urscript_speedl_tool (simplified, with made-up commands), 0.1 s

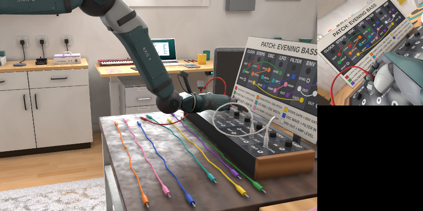R 225 279 1032, 46 17 87, 88 7 -48, 0, tips 17 36 105, 19 56 108, 7 45 63. Camera 1188, 0 28 96, 100 1 0

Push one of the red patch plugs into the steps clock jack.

speedl(in_tool([0.000, 0.000, 0.000, 0.00, 0.00, 0.00]), a=5)
rq_move(254)
set_thumb([0.000, 0.000, 0.000])
set_index([0.000, 0.000, 0.000])
set_middle([0.000, 0.000, 0.000])
